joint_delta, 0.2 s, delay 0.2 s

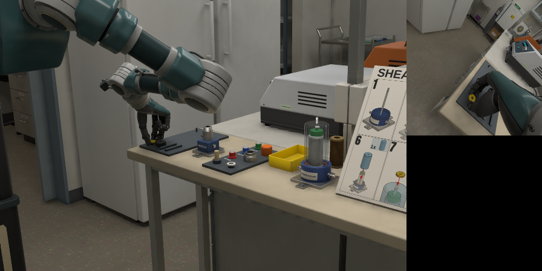R joints 51 26 -92 116 13 -82 83, 412 61 24, 0 1 -100, 98 21 0, 14, tips 15 31 124, 24 60 125, 7 61 124, -10 40 64, -21 39 58. Torso joints 836. Base. Camera -475 -1179 462, 63 72 -27, 74 -67 -4

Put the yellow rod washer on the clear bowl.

R530506532550547451486486t501506498i500497499m500498499r501500496l500500497 B500500500
